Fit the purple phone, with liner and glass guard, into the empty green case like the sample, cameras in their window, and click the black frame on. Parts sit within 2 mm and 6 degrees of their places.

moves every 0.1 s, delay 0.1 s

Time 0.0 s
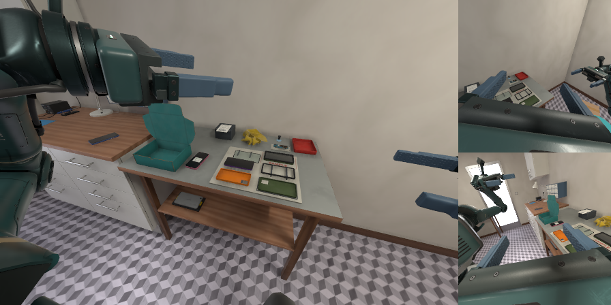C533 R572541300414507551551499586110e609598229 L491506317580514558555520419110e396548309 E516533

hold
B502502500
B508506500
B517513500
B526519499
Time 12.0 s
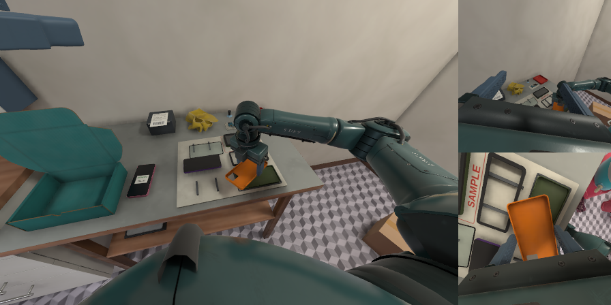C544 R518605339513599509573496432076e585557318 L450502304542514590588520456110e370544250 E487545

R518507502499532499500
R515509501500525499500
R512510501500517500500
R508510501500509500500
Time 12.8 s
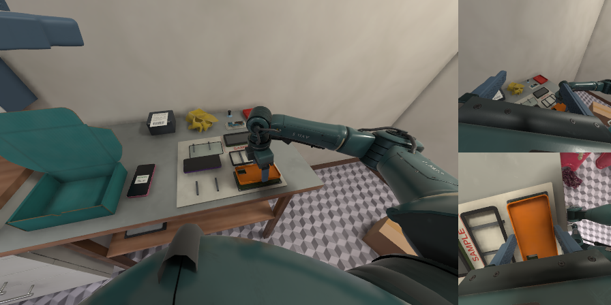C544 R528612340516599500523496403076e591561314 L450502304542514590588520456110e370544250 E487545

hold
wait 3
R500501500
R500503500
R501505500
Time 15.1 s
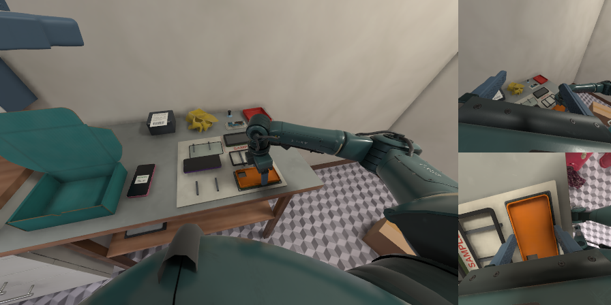C544 R529617340517598502522499402076e591563313 L450502304542514590588520456110e370544250 E487545

R499502499502500500511
hold
R500501500
hold
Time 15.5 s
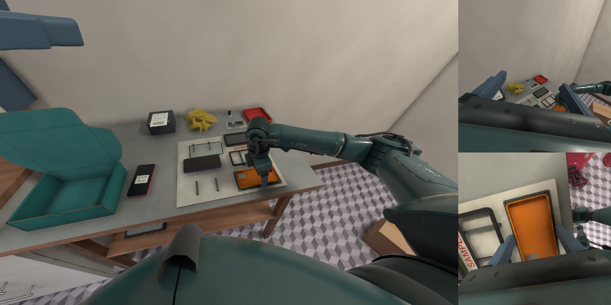C544 R529618340518598505522501402087e591563313 L450502304542514590588520456110e370544250 E487545

hold
hold
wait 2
R498493501500497500500
R495486502500492500500
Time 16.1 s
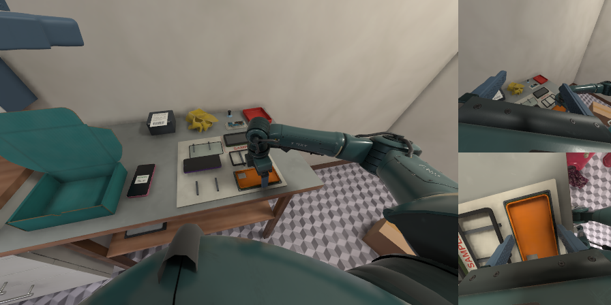C544 R529618340518598505522501402087e591563313 L450502304542514590588520456110e370544250 E487545

R489483504501482500500
R485485506500472500500
R482488507500467500500
R481491508500466500500
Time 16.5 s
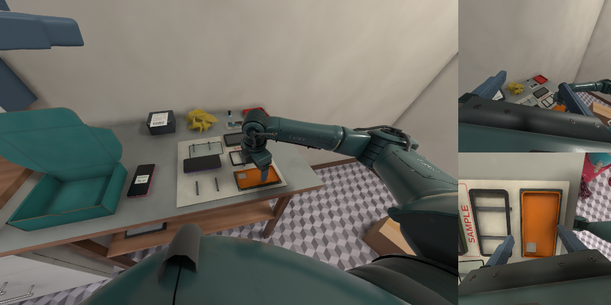C544 R524611342516598510551500414087e589561315 L450502304542514590588520456110e370544250 E487545

R479492508500467501500
R478493508500467501500e491491507
R478495507500467501500
R478495507500467500500
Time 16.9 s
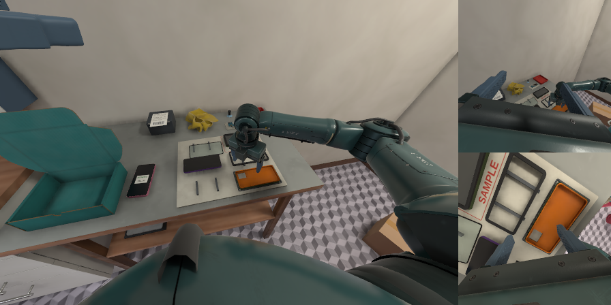C544 R516608345510598515582500443087e584557318 L450502304542514590588520456110e370544251 E487545

R478496507500466500500
R477496507501466501500
R477497506500467501500
R477498506500467501500
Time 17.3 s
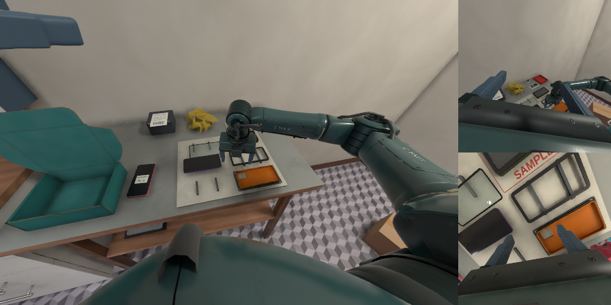C544 R505606348501598518600500495087e579555320 L450502304542514590588520456110e370544251 E487545

R477498506501467501500
R477499505501467500500
R477499505500466500500
R477500505500466500500
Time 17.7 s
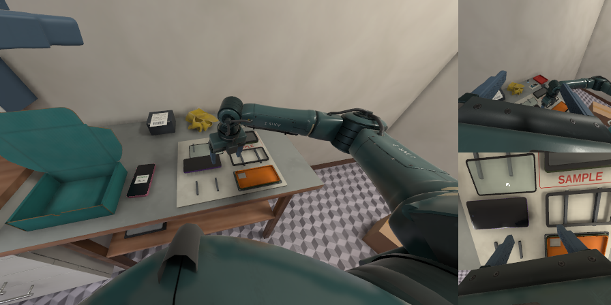C544 R497606351494598516593500537087e573554322 L450502304542514590588520456110e370544251 E487545

R478500505501467501500
R477501504501467501500
R478501504501467500500
R478502504501466500500
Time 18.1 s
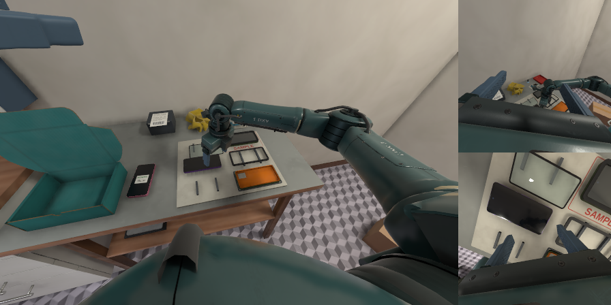C544 R486606353486599510559500581087e566554324 L450502304542514590588520456110e370544251 E487545

R478503504501466500500
R479504503500467501500
R479505503501467501500
R480507503501468501500
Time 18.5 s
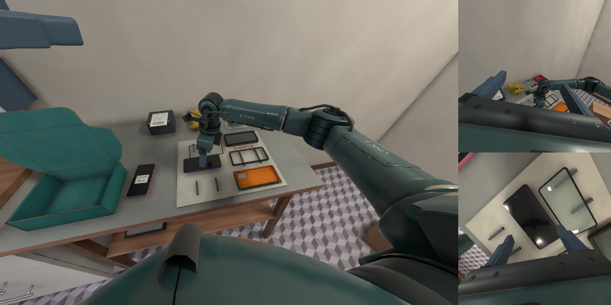C544 R477607354484599502514500599087e557553325 L450502304542514590588520456110e370544251 E487545

R483509503501474500500
R487510503501482500500
R492510502500491500500
R496509501
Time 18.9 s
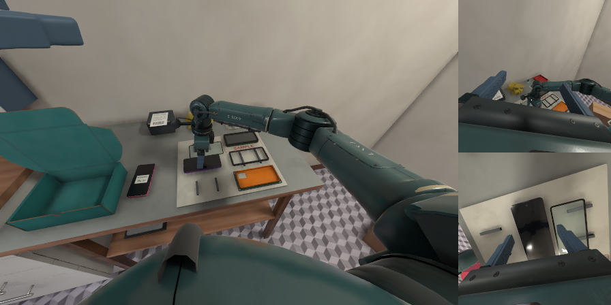C544 R470611355484599497480499598087e548554324 L450502304542514590588520456110e370544251 E487545

hold
R499502500
hold
hold
hold
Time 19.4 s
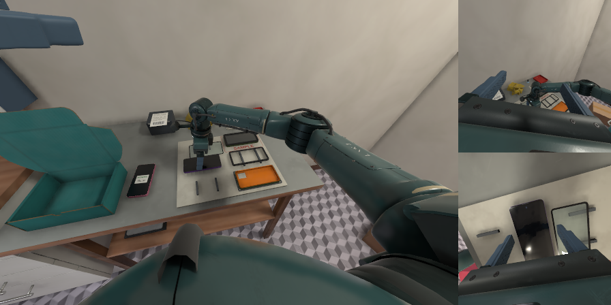C544 R469613356484599497479500598087e546555324 L450502304542514590588520456110e370544251 E487545

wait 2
R501496500499500506500
R501492500498500513500
R502491500496499522500
R502493499494499529500
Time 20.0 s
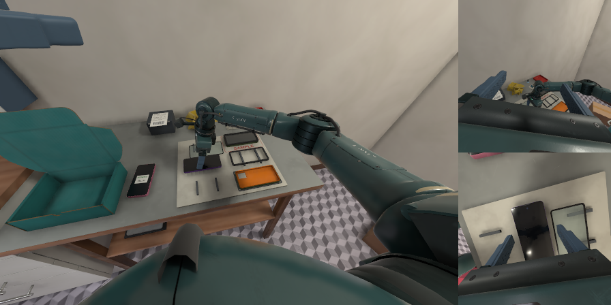C544 R469612356475597496479499598087e551557324 L450502304542514590588520456110e370544251 E487545

R504495499493499533500
R504496499493499533500
R504499501494500527500
R503501501495500521500
